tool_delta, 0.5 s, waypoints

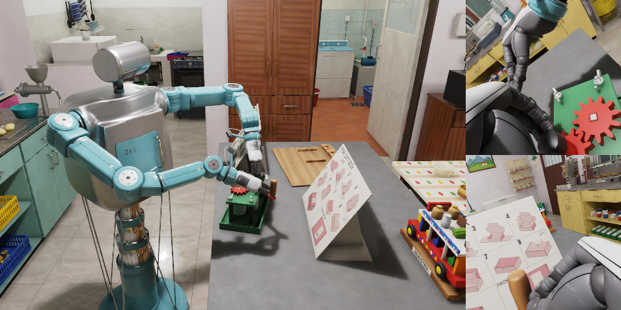R 119 659 1177, 63 57 53, 64 0 -77, 0, tips 14 38 125, 18 50 125, 6 44 72. L 75 674 1306, -1 100 0, -26 -1 96, 23, tips 15 -28 124, 23 -67 125, 6 -65 125. Base. Camera 854, 0 41 91, 100 1 0

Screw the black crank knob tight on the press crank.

R500500500500499500500t500504499i500503500m500500500 L499499499501499604485t500491498i500504499m499505499 B500500500
